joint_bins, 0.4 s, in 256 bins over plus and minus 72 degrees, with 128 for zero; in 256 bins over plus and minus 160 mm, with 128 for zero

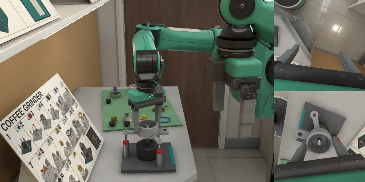R joints 98 -4 -92 80 -82 89 -28, 527 168 1007, 0 -1 -100, 93 38 0, 69. L joints 166 80 -137 100 -74 116 -162, 430 559 1201, 0 0 -100, 0 100 0, 110. Torso joints 607. Camera 674 1087 1457, -12 -93 -34, -99 13 -3

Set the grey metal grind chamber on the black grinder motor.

127 128 127 128 127 127 128 142 128 128 128 128 128 128 128 255 128
